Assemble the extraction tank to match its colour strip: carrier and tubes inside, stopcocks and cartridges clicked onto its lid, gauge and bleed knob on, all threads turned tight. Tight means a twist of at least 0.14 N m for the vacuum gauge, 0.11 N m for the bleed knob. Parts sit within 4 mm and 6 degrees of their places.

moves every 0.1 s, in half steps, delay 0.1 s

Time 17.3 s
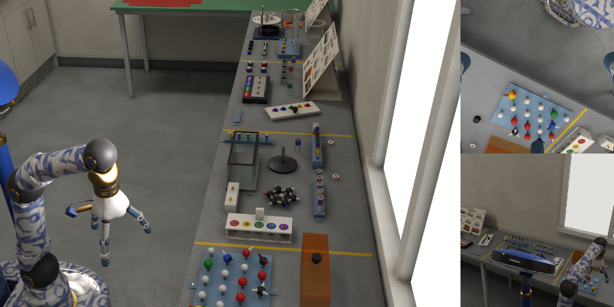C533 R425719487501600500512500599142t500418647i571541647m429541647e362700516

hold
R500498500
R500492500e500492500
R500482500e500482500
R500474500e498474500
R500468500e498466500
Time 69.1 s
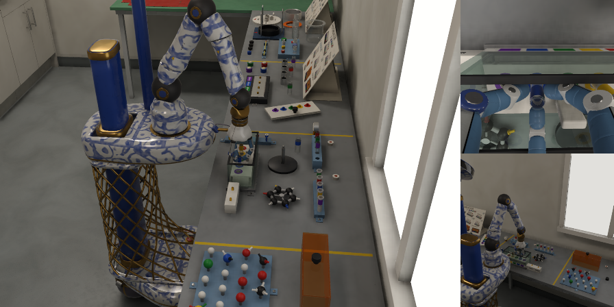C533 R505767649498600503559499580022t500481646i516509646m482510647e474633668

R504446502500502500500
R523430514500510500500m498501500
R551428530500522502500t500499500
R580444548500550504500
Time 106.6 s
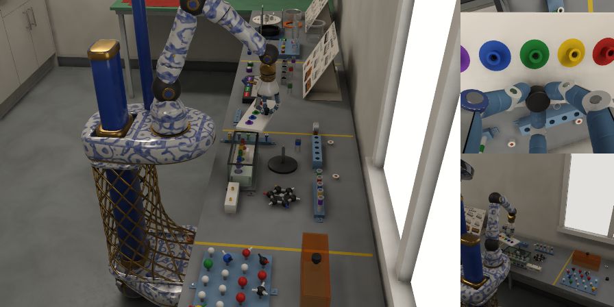C533 R529739684499599516573490567018t500483645i515509646m485510646e464629679

R449510386502474502500
R454528401500482502500
R471538436500490502500
R485540469
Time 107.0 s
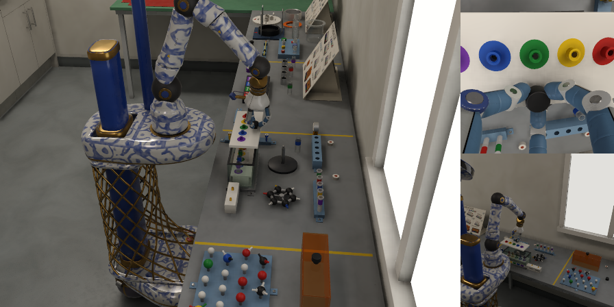C533 R518742661496598517561489578018t500483645i515508646m485510646e464629673

R495526488i457476455m542473457
hold
hold
hold
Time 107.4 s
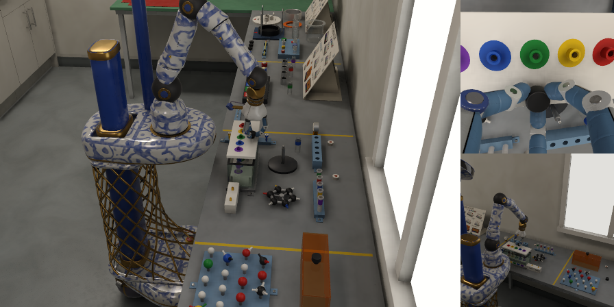C533 R517747659496598517560489579018t500483645i514509646m485510646e466630673

R500510498496500502500e515504509
R498520498494498504500
R498524500
R500522498
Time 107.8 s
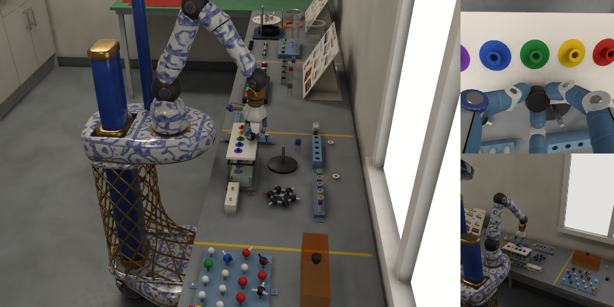C533 R517750659494599515560492580018t500483645i514509646m485510646e469630674

R498520498
R500516500
R500508502
hold
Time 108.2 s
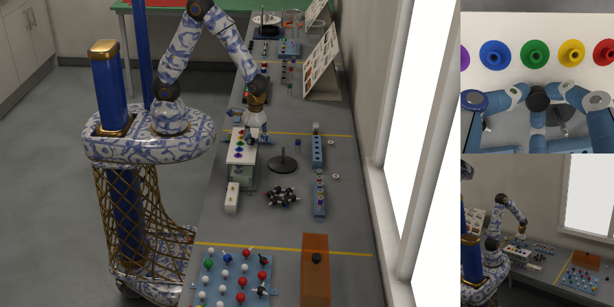C533 R517755658494599514560492580018t500483645i514509646m485510646e473632673

hold
R500502500t500528482i464480469m535477471
Rt500510495i486492492m514491493
Rt500499500i500500501m500500501
Rt500499500i501501500m499501500
Rt500499500i501501500m499501500
Rt500499499i501501499m499501499
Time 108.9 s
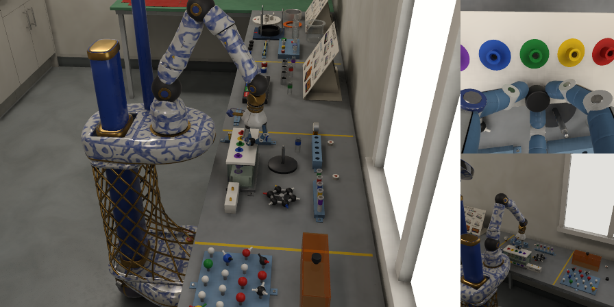C533 R517755658494599514560492580023t500481646i516510647m483511647e473632673

Rt500495500i505503500m495502500
Rt500488500i510506499m490505499
Rt500490501i508505500m492504500
Rt500495501i505503500m495502500
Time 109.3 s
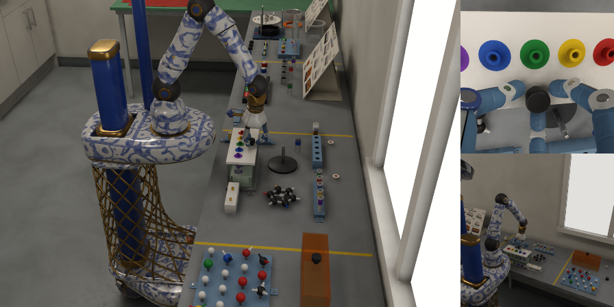C533 R517755658494599515560492580034t500475646i521513646m479513646e473632673

R500496498
R502478496
R504456496
R507440507500494500500
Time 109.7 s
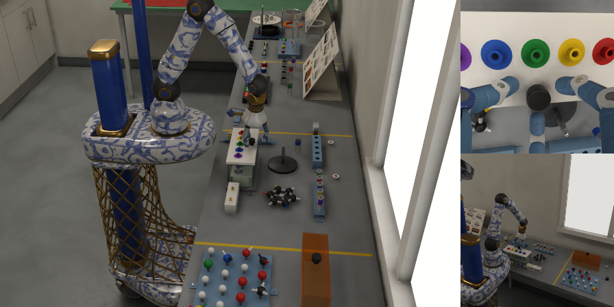C533 R517753658494599514560492580044t500470647i526515646m474515646e472632673

R508438525500486498500
R511460557500464494500
R513494587497442490500
R514520603497426488500
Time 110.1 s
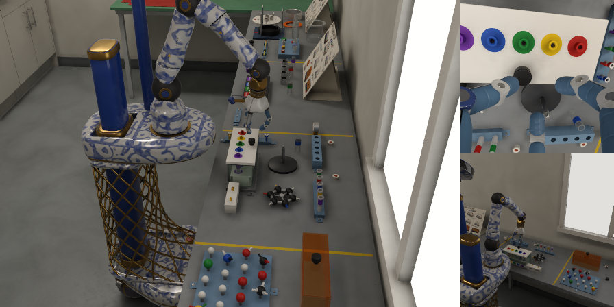C533 R519742664494599513548491587044t500470647i526515646m474515646e463628676

R513536611497414488500
R509546612497410490500
R509550610497410490500
R511556605497410490500
